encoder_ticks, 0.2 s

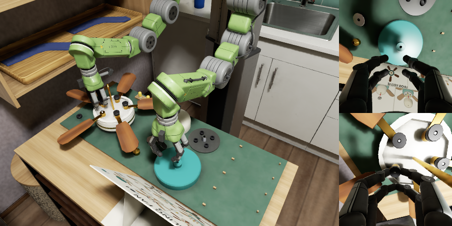R joints -15 33 18 62 117 151 44, 606 -57 108, 0 0 -100, 2 100 0, 18, tips 19 -17 146, 18 17 146, -18 5 140, -18 -4 141. L joints 18 7 59 52 108 161 30, 536 348 139, 0 0 -100, -50 87 0, 31, tips 19 23 146, 18 -24 147, -18 -23 146, -18 24 147. Torso joints 740. Base. Camera 812 760 786, -41 -59 -69, -81 59 -3
1876,2428,2257,2757,3378,3768,2544,18,19,-17,146,18,17,146,-18,5,140,-18,-4,141,2257,2127,2715,2641,3278,3883,2388,31,19,23,146,18,-24,147,-18,-23,146,-18,24,147,740,0,0,2048

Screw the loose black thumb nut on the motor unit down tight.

1880,2428,2250,2771,3373,3780,2611,2,19,21,122,18,-34,107,-18,-31,112,-18,32,112,2257,2125,2718,2641,3278,3884,2386,31,19,23,146,18,-23,147,-18,-23,146,-18,24,146,740,0,0,2048
